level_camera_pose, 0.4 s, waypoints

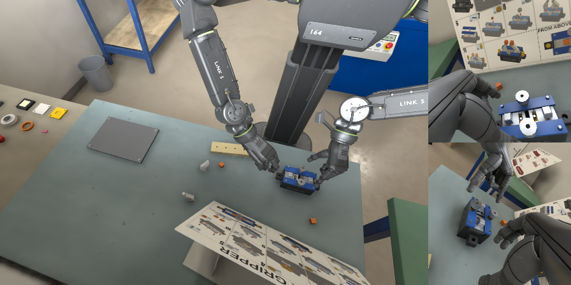R 143 592 309, 14 99 -9, 75 -17 -64, 47, tips 13 7 105, 20 66 105, 5 66 106, -8 34 55, -18 33 50. L 288 594 279, -35 94 -1, -3 0 100, 47, tips 13 3 105, 13 -78 107, 5 -36 63, -8 -34 55, -18 -33 50. Base. Camera 677, -1 84 54, 100 1 0
R536648327514599491575483436047t500500500i500500500m500500500r500500500l500500500 L572648320465594499497500600047t500500500i500500500m500500500r500500500l500500500 B500500500

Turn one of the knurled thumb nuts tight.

R548648327511599498593489465030t500512499i500491499m500491499r500500498l500500498 L576653316438578508513500599039t500491501i500504501m500500497r500500497
